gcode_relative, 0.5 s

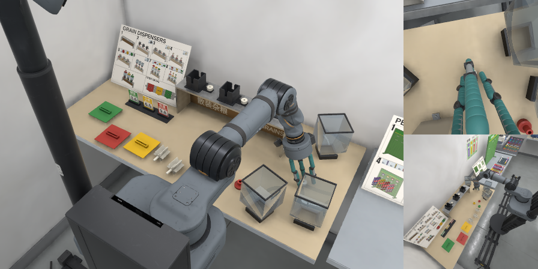R 658 -155 33, 1 -36 -93, -84 -51 19, 46. Base. Camera -335 -327 1164, 60 40 -69, 54 -84 -1

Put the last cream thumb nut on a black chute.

G91 G1 X0.5 Y-2.4 Z-7.7 A0.2 B0.0 C-0.3 S6.2
